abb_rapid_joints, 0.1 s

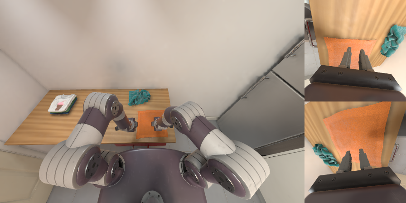R joints -31 -7 88 81 -147 10 84, 375 -25 912, 42 14 -90, -90 -2 -43, 26. L joints -8 -3 77 100 -3 -22 -75, 368 139 914, 44 -9 -90, 90 8 43, 26. Torso joints 792. Base. Head 0 52. Camera 17 0 1661, 62 0 -79, 0 -100 0
T_ROB_R: MoveAbsJ [-30.9,-6.8,88.5,81.1,-147.4,10.3,84.2], vmax, fine, tool0;
T_ROB_R: g_MoveTo 26.1;
T_ROB_L: MoveAbsJ [-8.4,-2.6,77.5,100.5,-3.3,-21.9,-74.7], vmax, fine, tool0;
T_ROB_L: g_MoveTo 25.9;
Set_torso [791.7];
Set_base [0.0,0.0,0.0];
Set_head [-0.1,51.9];

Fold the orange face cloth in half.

T_ROB_R: MoveAbsJ [-30.9,-4.6,86.0,81.8,-145.5,11.6,82.5], vmax, fine, tool0;
